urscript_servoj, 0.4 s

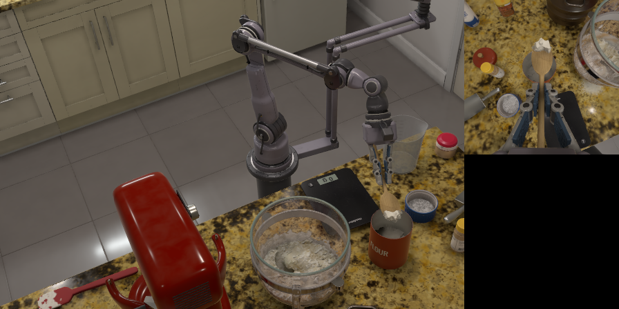R joints -37 -10 93 -26 69 -124, 390 177 1132, 53 -11 -84, -24 -97 -2, 10. Camera 1372 -409 2345, -70 14 -70, 29 95 -9
servoj([-0.6543, -0.1760, 1.6272, -0.4536, 1.2060, -2.1573])
rq_move(232)

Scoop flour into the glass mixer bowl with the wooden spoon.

servoj([-0.6215, -0.1356, 1.4763, -0.5338, 1.3284, -1.9032])
rq_move(255)
